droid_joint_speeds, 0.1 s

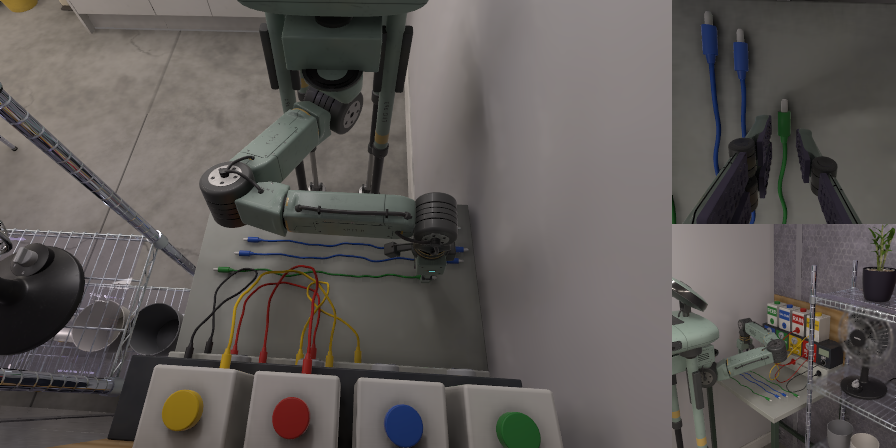R joints 34 102 -78 118 107 -87 -5, 594 222 50, 0 13 -99, 100 2 0, 22. Torso joints 572. Base. Camera 865 54 802, -45 -4 -89, -6 100 -2

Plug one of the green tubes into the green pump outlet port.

[0.06, -0.06, -0.17, 0.09, -0.12, 0.14, -0.02, 0.82, -0.002, 0.000, 0.000, 0.00]
